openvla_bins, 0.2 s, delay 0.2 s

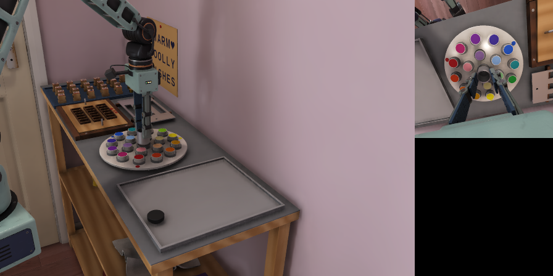R -185 -29 1172, -3 90 44, -52 -39 76, 35. Camera 568, 3 -90 -44

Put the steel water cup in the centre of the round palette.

128 132 130 128 128 128 45
